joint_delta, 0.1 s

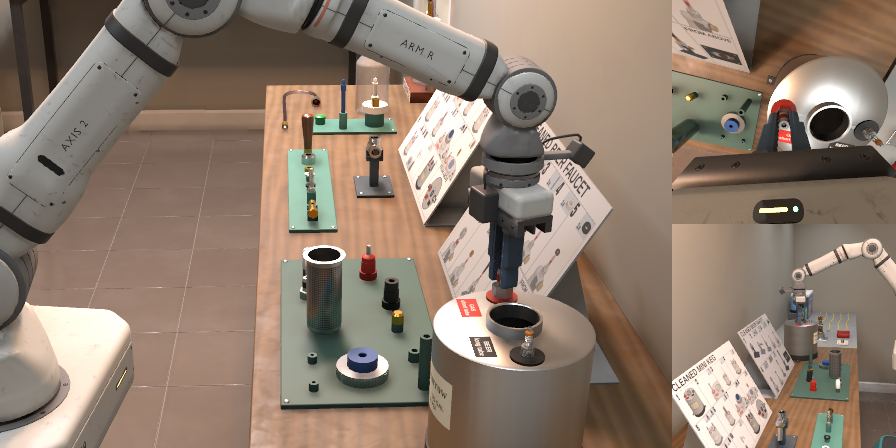R joints -13 33 82 0 64 165, 648 130 1024, 0 -1 -100, 47 -88 0, 14. Torso joints 489. Camera 546 -947 1556, -8 91 -40, 100 10 1

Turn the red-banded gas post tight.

R500500500500500500515
